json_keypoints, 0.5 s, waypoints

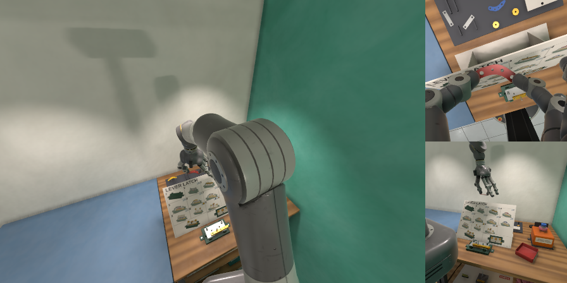R 588 162 347, 20 -1 -98, -11 -99 -1, 47, tips 0 -36 176, 30 96 176, 0 34 178, -30 102 174. Base. Camera 27 144 909, 82 -13 -56, -15 -99 0
{"arm": {"points": [563.5, 162.7, 464.8, 591.5, 194.8, 347.8, 584.3, 128.3, 346.9], "thumb": [0.0, -36.1, 175.7], "index": [30.3, 95.6, 176.2], "middle": [0.0, 34.1, 177.8], "ring": [-30.3, 101.6, 174.2]}, "base": [0.0, 0.0, 0.000]}

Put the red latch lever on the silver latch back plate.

{"arm": {"points": [454.1, 98.6, 381.6, 475.0, 128.5, 264.3, 481.8, 76.9, 264.0], "thumb": [0.0, -27.0, 173.4], "index": [30.3, 95.2, 176.3], "middle": [0.0, 20.4, 174.0], "ring": [-30.3, 107.5, 169.7]}}
